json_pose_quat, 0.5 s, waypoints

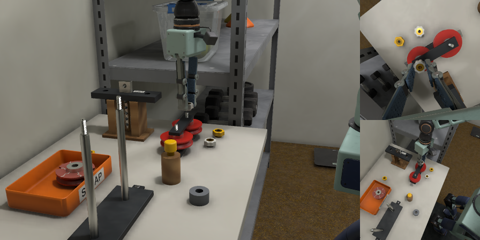R 497 -14 104, 0 1 -100, 6 100 1, 28. Base. Camera 22 854 405, 47 -82 -34, -87 -49 -1
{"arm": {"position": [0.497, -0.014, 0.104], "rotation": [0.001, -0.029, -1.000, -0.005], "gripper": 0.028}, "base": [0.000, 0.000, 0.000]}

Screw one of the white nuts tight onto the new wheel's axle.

{"arm": {"position": [0.497, -0.012, 0.101], "rotation": [-0.002, -0.029, -1.000, -0.003], "gripper": 0.019}}
